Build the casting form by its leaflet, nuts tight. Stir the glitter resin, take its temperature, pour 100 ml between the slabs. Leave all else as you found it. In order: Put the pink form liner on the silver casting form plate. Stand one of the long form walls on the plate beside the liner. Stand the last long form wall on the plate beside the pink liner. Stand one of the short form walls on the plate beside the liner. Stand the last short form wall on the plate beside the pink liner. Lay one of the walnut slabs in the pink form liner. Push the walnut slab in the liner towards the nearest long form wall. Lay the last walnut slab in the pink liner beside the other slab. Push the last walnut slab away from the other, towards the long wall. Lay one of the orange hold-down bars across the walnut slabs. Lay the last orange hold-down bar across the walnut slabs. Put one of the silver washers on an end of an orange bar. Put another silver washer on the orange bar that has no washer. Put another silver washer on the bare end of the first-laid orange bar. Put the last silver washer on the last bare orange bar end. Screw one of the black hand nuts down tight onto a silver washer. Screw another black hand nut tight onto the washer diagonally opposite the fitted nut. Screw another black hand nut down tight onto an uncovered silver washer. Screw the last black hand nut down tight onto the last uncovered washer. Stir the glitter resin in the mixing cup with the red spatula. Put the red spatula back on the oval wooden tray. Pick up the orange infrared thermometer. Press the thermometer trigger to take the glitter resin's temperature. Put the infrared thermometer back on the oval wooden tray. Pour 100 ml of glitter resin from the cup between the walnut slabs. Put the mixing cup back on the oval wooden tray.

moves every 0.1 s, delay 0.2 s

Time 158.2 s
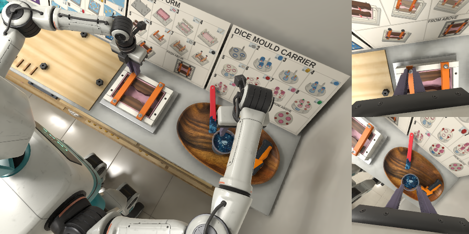C571 R541691301500600500600500499045e514627231 L454725377500600500587500451015e380650379

hold
hold
L500500500500500500510
L500500500500500500507
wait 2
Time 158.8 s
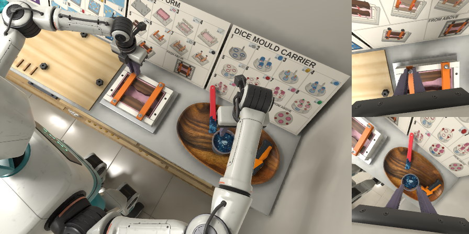C571 R541691301500600500600500499045e514627231 L454725377500600500587500451015e380650379

L500495500e498495500
L500485500e499490499
L491480499500494500520e492486501
L476483496500484500500
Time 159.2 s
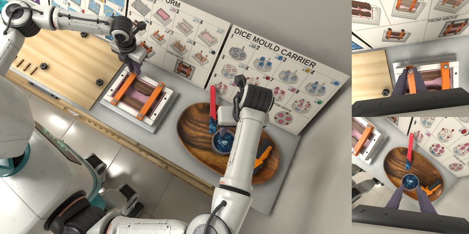C571 R541691301500600500600500499045e514627231 L454723377500600500587500451022e380649379

L463491494500475500500
L455499493500468500500
L451505492499465500500
L449507491499465500500
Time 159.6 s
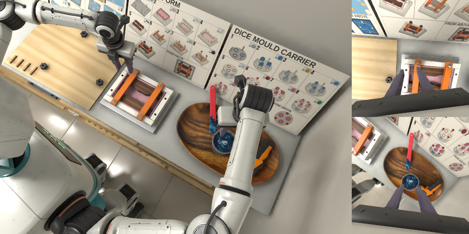C571 R541691301500600500600500499045e514627231 L443718375500600501597500477042e370644382

L450509491499466501500e454500502
L453511492499467501500e458501499
L465515494499475501500
L482519497500488501500
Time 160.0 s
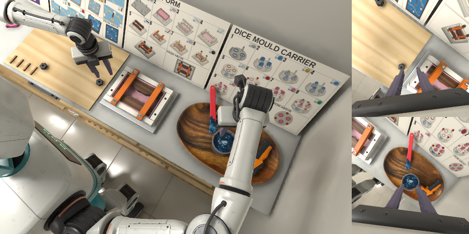C571 R541691301500600500600500499045e514627231 L421721372501600500596499529042e349644384

L495517499500496501500
hold
L500502500
hold
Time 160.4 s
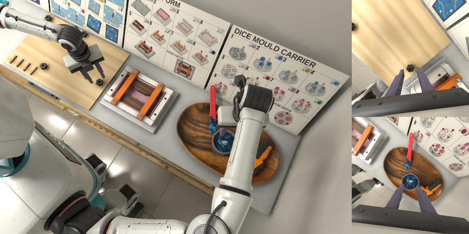C571 R541691301500600500600500499045e514627231 L414728370500600500589500545042e341647384

hold
L500512500
L500523500
L500522500
L500514500
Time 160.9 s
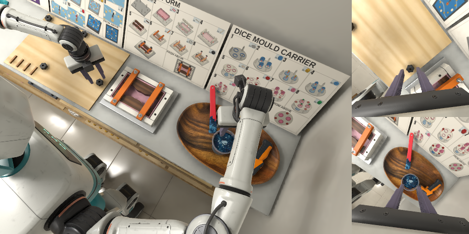C571 R541691301500600500600500499045e514627231 L414730370500600500589500545042e342648384

L500507500
L500502500
hold
L500499500500500500460
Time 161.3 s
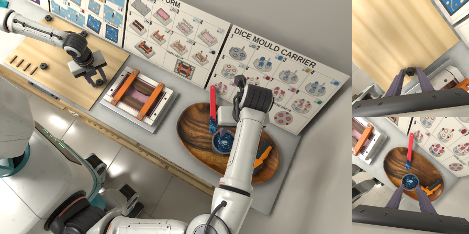C571 R541691301500600500600500499045e514627231 L414737370500600500589500545042e343651385

L500500500500500500460
L500500500500500500460
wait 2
L500500500500500500471
hold
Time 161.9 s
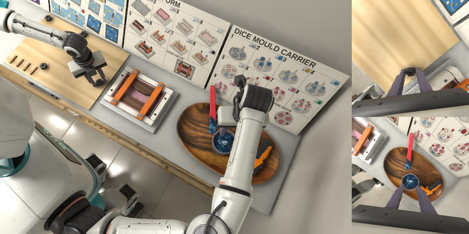C571 R541691301500600500600500499045e514627231 L414737370500600500589500545029e343651385

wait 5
L500491500
L500480500e498488498
L500469500
L503463499500499500500
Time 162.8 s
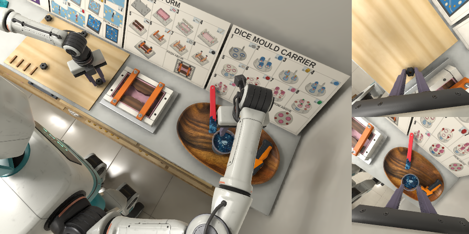C571 R541691301500600500600500499045e514627231 L414734370500600500589500545029e342650385

L514464498500496500500
L528470497500492500500
L543482495500488501500
L553494493500486500500e553492497
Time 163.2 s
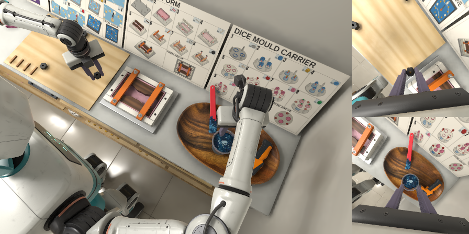C571 R541691301500600500600500499045e514627231 L418719370500600500587500549029e343644384

L556500492500485499500e555495493
L556501493500484499500e554498489
L557501494500484499500e553500485
L558501493501484499500
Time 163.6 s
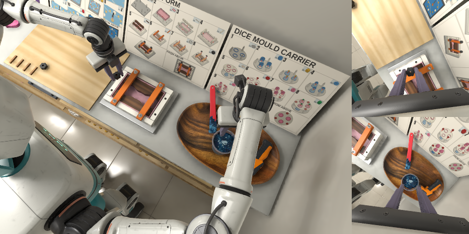C571 R541691301500600500600500499045e514627231 L441716367499600500575501566029e365640382

L557501493501484499500
L556501493501485498500
L553502494501486498500
L546504496501488499500
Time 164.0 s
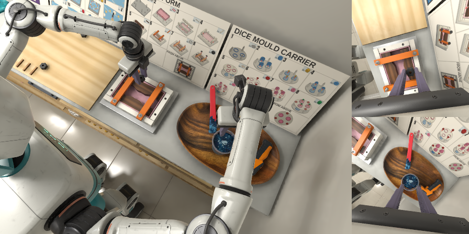C571 R541691301500600500600500499045e514627231 L465716363498600499557501582029e389641373

L528508498501492499500
L510509500
L501506502
hold
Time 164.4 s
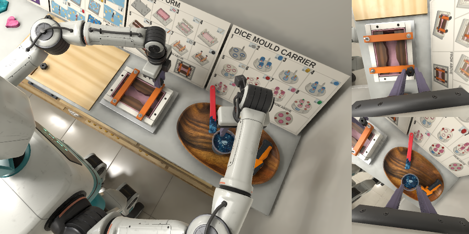C571 R541691301500600500600500499045e514627231 L481718361499600500544500590029e406646361

L500501501
hold
hold
hold
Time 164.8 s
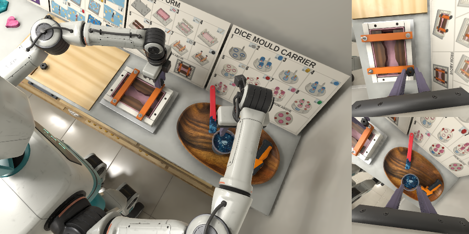C571 R541691301500600500600500499045e514627231 L481719361500600500544500590029e406647361

L499501500
L499502500
L499503500
L500504501
L500505501
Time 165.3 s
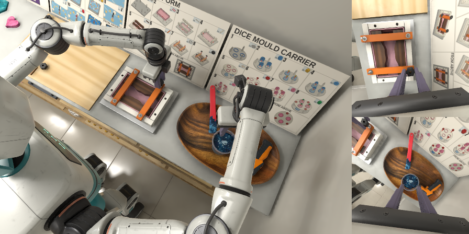C571 R541691301500600500600500499045e514627231 L481720361500600500544500590029e406647361

L500505500
L500505500
L500504500
hold
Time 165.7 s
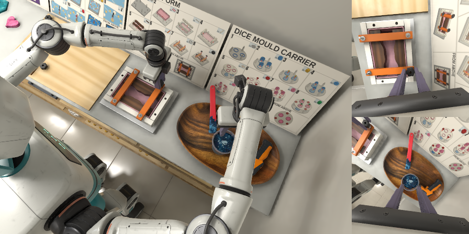C571 R541691301500600500600500499045e514627231 L481722361500600500544500590029e406648362

L500501500
hold
hold
L500501500500523500500e500499500
L500501500500546500500
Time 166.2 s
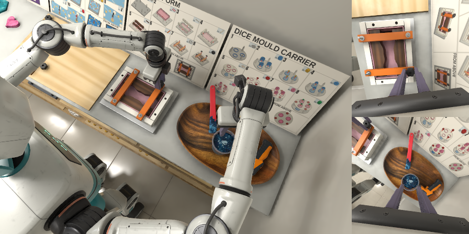C571 R541691301500600500600500499045e514627231 L481722361500600500544500590028e406649362

L500501500500555500500
L500501500500555500500e500504501
L500501500500555500500
L500501500500555500500e501501500
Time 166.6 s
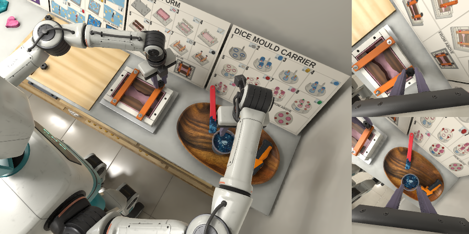C571 R541691301500600500600500499045e514626231 L481722362500600500589500545028e406649362

L499501500500555500500
L499501500500555500500
L499501500500555501500
L499501500500555501500e500502499
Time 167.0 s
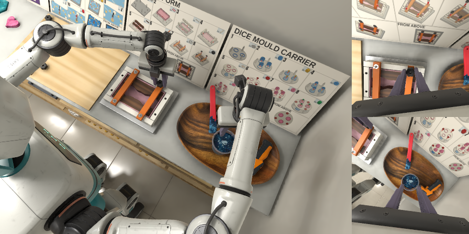C571 R541691301500600500600500499045e514627231 L481722362500600500593500464028e406650362

L499501500500555500500
L498501500500555500500
L498501500500555500500e500500501
L498501500501555500500
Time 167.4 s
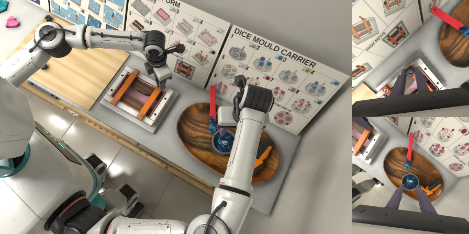C571 R541691301500600500600500499045e514627231 L481722361500600500536500407028e406652362

L498501501501555500500
L498501501500555501500
L498501501501554501500e502501499
L498501501501555500500
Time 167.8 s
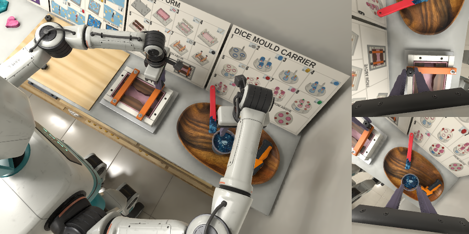C571 R541691301500600500600500499045e514627231 L481723361501600500455500411028e406653363

L498501501501555500500
L499501502501555500500
L499501502501555500500e501500500
L499501502501555500500
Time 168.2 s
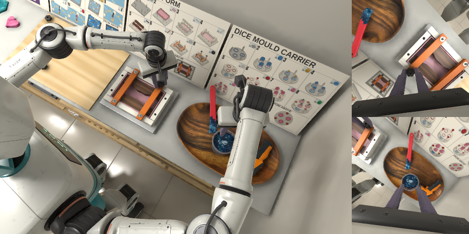C571 R541691301500600500600500499045e514627231 L481723361500600499404500473028e406654363

L499501502501555500500
L499501502501555500500e498500501
L500501502501554500500
L500501502501550500510
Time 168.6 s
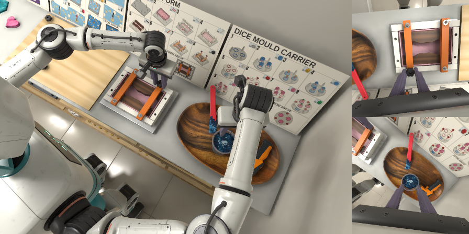C571 R541691301500600500600500499045e514627231 L481723361500600500415500553028e406655363

L500501501500531500500
L500500501
L500500501501499499500
L500500501500494499500
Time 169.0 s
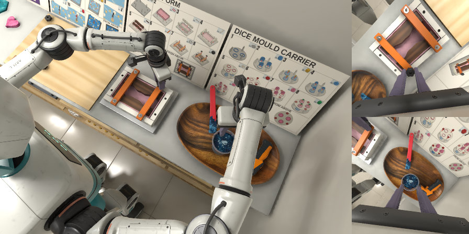C571 R541691301500600500600500499045e514627231 L481723361499600500458500591028e406655362

L500500500500476500500e502496499
L500500500500456500500
L501499500500447500500
L500500500500445500500
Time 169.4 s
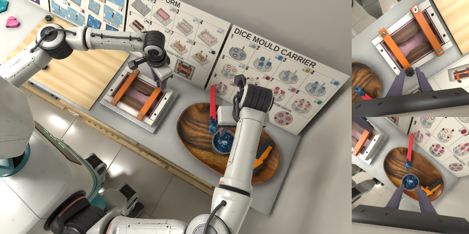C571 R541691301500600500600500499045e514627231 L481723362500600500437500577038e406655363

L500500499500445500500e501496499
L500500499500446500500
L500500500500446500500
L500500500500446500500
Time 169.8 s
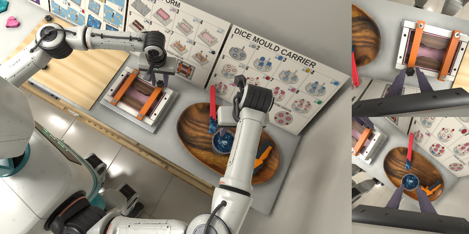C571 R541691301500600500600500499045e514627231 L481723362500600500400500506038e406654363

L500500500500446500500e501497499
L500500500500445500500
L500500500500445500500
L500500500500446500500e501497499
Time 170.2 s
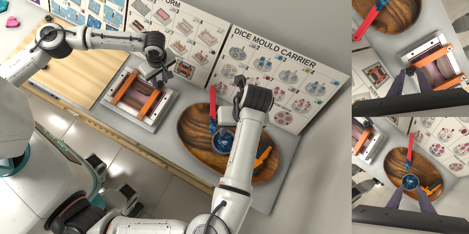C571 R541691301500600500600500499045e514627231 L481723361500600500428500431038e406653362

L500500500500446500500
L500499500500446500500
L499500500499446500500e500497500
L500500500500445500500
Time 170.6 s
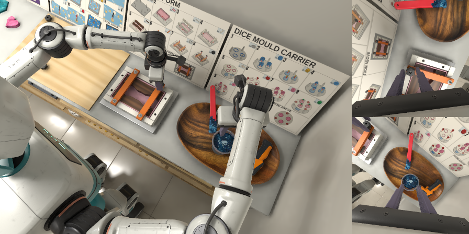C571 R541691301500600500600500499045e514627231 L481723361500600501502501400038e406652362

L500500500500445500500
L500500500500446500500
L500500501500446500500e498497500
L500500500500446499500
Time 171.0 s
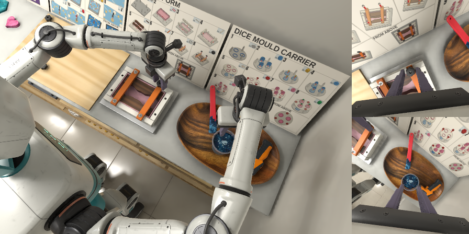C571 R541691301500600500600500499045e514627231 L481723361500600500575500434038e406652362

L500500499500446499500e499495501
L500500500500446500500
L500500500500446500500
L500500500500445500500e499496499
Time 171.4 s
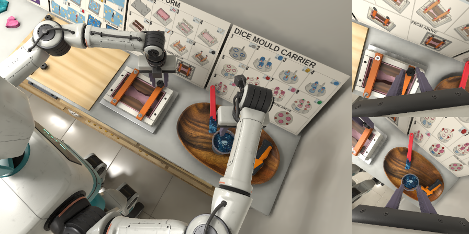C571 R541691301500600500600500499045e514627231 L481723362500600500600500509038e406650362

L500500500500445500500
L500500500500449500462
L500500500500468500500
L500500500500488499500
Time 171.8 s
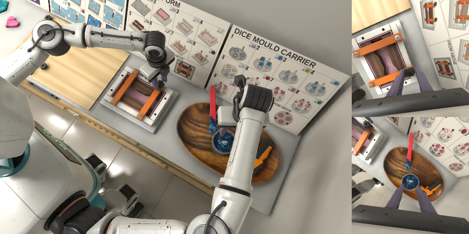C571 R541691301500600500600500499045e514627231 L481723361500600500561500579038e406649361

L500500500500497499500
hold
hold
hold
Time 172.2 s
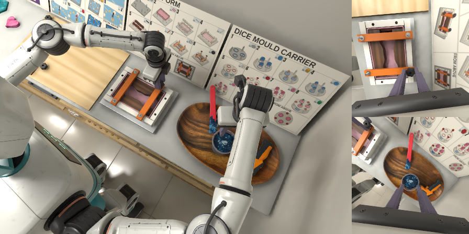C571 R541691301500600500600500499045e514627231 L481723361500600500544500590029e406649362

hold
L500500500500523500500e502499499
L500500500500547500500
L500500500500555500500
L500500500500554500500e502502500
L500500500500555500500
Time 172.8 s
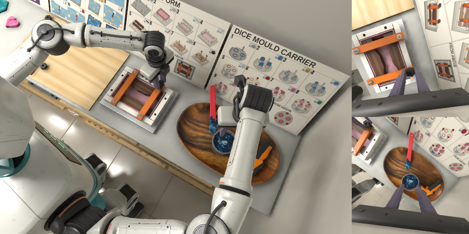C571 R541691301500600500600500499045e514627231 L481723362500600500572500570029e406649362

L500500500500555500500
L499500500500555500500
L499500500500555500500e501499500
L499500500500555501500
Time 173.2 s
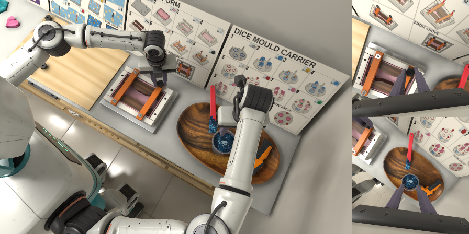C571 R541691301500600500600500499045e514627231 L481723362500600500600500495029e406651362

L499500500501555501500
L499500500501555500500
L499500500500555500500
L499500500500555500500e501499500
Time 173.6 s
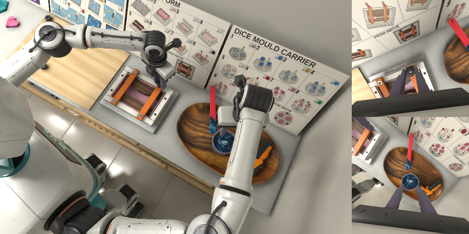C571 R541691301500600500600500499045e514627231 L481723361500600500563500422028e406652362

L499500501500555500500
L499500501500555500500
L499500501500555500500
L499500501501555500500e499501501
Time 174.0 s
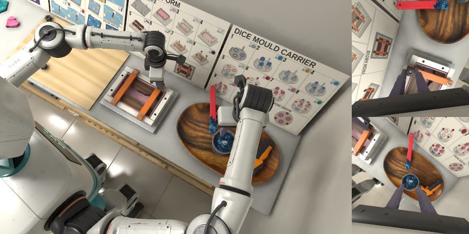C571 R541691301500600500600500499045e514627231 L481723361500600500485500401028e406652363

L499500501501555500500
L499500501501554500500
L499500501501554500500e501500500
L499500501501555500500
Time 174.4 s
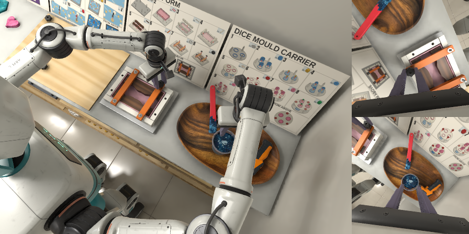C571 R541691301500600500600500499045e514626231 L481723361500600500417500445028e406654363

L499500501500555500500
L499500501500555500500e501499500
L499500501500555500500
L499500501500555500500
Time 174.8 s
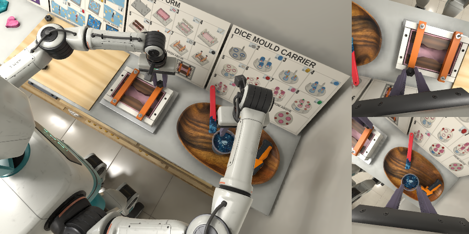C571 R541691301500600500600500499045e514627231 L481723361500600500403500524028e406655363

L499500501500551500510
L499500501500531500500
hold
L499500501500499500500
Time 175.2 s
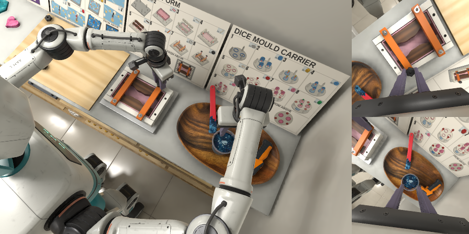C571 R541691301500600500600500499045e514627231 L481723361500600500450500587028e406655363

L499500501500493500500
L501500499500475500500e500497499
L501500499500456500500
L500499500501448500500
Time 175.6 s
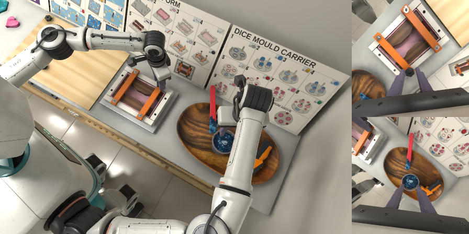C571 R541691301500600500600500499045e514627231 L481723362500600500454500589038e406655363

L499500500500446500500e501496500
L500500500500445500500
L501500500500446500500
L500500500500446500500
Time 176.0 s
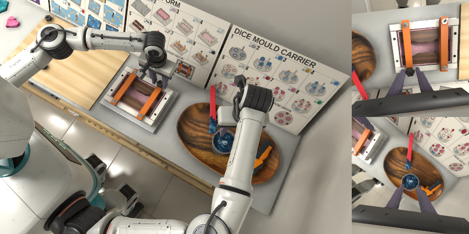C571 R541691301500600500600500499045e514627231 L481723361500600500407500536038e406654363

L500500500500445500500e499498500
L500500500500446500500
L500500500500446500500
L500500500500446500500e499498500
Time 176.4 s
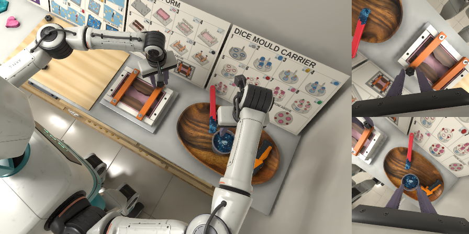C571 R541691301500600500600500499045e514627231 L481723362500600500410500456038e406654363

L500500500500446500500
L500500500500445500500e500496499
L500500500500445500500
L500499500500446500500
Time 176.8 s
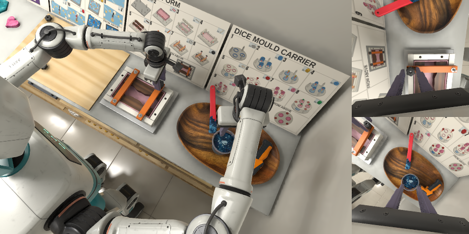C571 R541691301500600500600500499045e514626231 L481723362500600500471500404038e406653363

L500500499499446500500e501497499
L499501500500446500500
L500500500500446500500
L500500500500445500500e501497499
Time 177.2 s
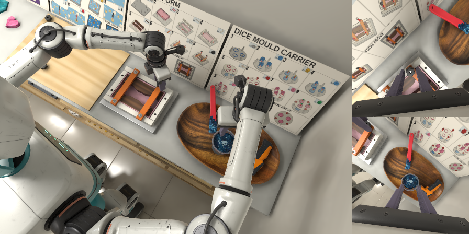C571 R541691301500600500600500499045e514627231 L481723361500600500551500414038e406652362

L500500501500445500500
L500499500500446499500
L500500500500446499500e499497501
L500500500500446500500
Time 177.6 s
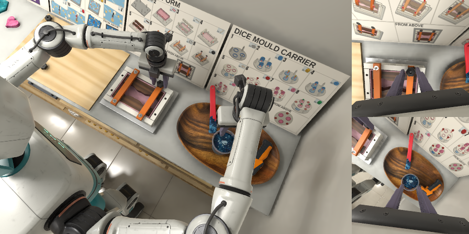C571 R541691301500600500600500499045e514627231 L481723362499600500598501479038e406651362

L500500500500446500500
L500500500500445500500e499495499
L500500500500449500462
L501500500500468500500
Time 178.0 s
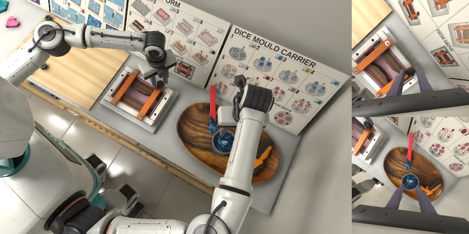C571 R541691301500600500600500499045e514627231 L481723361500600501582500557038e406650362

L500500500500487500500
hold
hold
hold
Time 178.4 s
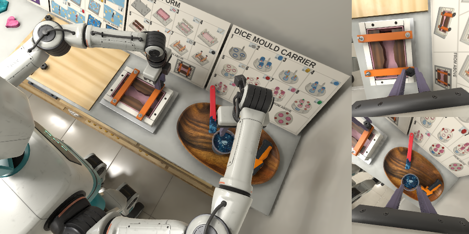C571 R541691301500600500600500499045e514627231 L481723361499600500544500590029e406649361

hold
L500500500500523499500
L500500500500547499500e499500502
L500500500500555500500
L500500500500554500500
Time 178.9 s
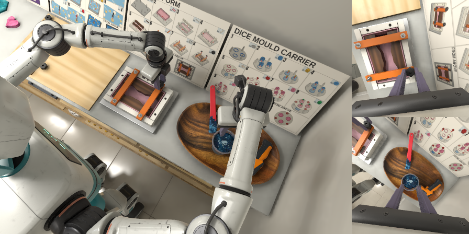C571 R541691301500600500600500499045e514627231 L481723361500600500564500577029e406649362

L500500500500555500500
L500500500500555500500e500501500
L499500500500555500500
L499500500500555500500
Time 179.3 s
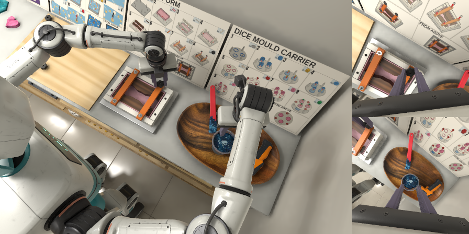C571 R541691301500600500600500499045e514627231 L481723362500600500600500505029e406651362

L499500500500555500500
L499500500500555500500e501500500
L499500500500555500500
L499500500500555501500
